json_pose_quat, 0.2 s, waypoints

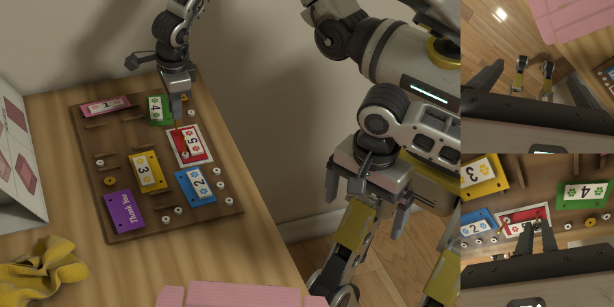R 254 -495 91, 0 0 -100, -53 -85 0, 15. L 401 49 268, 0 0 -100, 0 -100 0, 110. Base. Camera 1176 400 1159, -57 -46 -68, -63 77 1
{"right": {"position": [0.254, -0.495, 0.091], "rotation": [0.000, 0.961, -0.277, 0.000], "gripper": 0.015}, "left": {"position": [0.401, 0.049, 0.268], "rotation": [0.000, 1.000, 0.001, 0.000], "gripper": 0.110}, "base": [0.000, 0.000, 0.000]}

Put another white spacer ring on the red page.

{"right": {"position": [0.254, -0.495, 0.086], "gripper": 0.012}}
